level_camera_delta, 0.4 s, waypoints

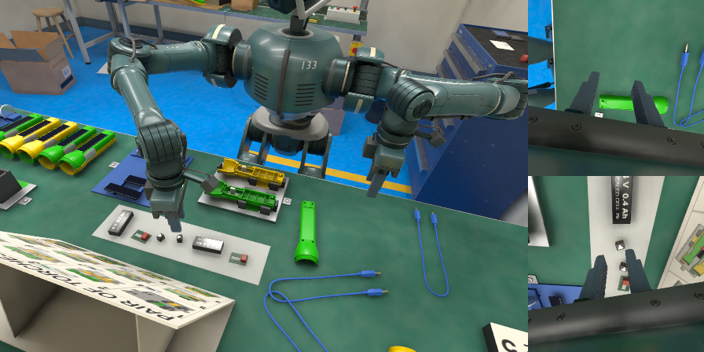R -156 502 395, 0 100 1, 3 1 -100, 26. L 273 437 468, 0 100 0, -27 0 -96, 44. Base. Camera 571, 4 67 74, 100 -6 0

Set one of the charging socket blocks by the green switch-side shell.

R498545494500494500500 L500500500
